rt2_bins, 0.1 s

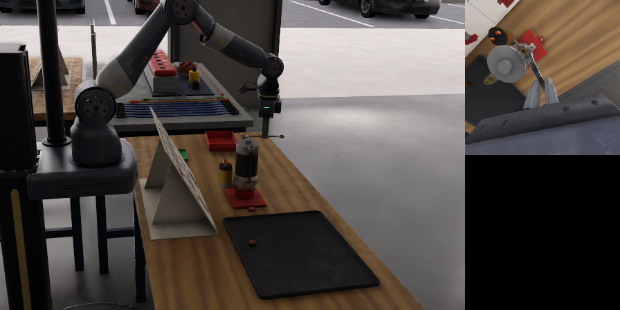R 594 31 212, 0 2 -100, 36 93 2, 13. Base. Camera 39 -1538 783, 26 90 -36, 97 -26 4

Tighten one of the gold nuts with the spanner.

0 126 125 128 128 129 113 254 128 128 128
